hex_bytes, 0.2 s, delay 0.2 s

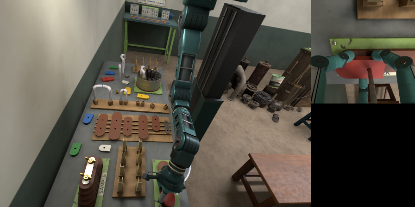R 140 650 247, -1 100 1, 45 0 89, 50, tips 0 -27 153, 23 14 154, -40 23 153. Base. Camera 699, 10 64 76, 99 -16 0

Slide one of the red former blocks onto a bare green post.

8008008008008008009498007B47F385C83A808744862809800800800
